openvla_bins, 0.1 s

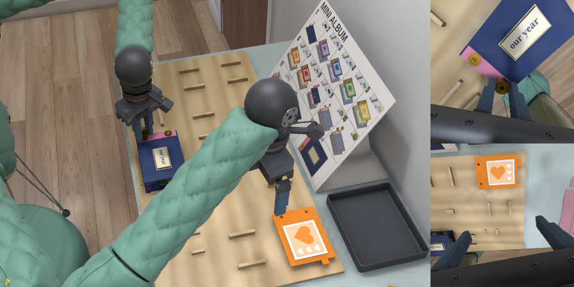R 95 81 1064, 2 69 72, 39 66 -64, 110. L -179 -28 1405, 2 69 72, -72 51 -47, 23. Camera 1065, -2 -69 -72

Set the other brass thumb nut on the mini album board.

128 128 128 128 128 128 255 128 128 128 127 100 99 1
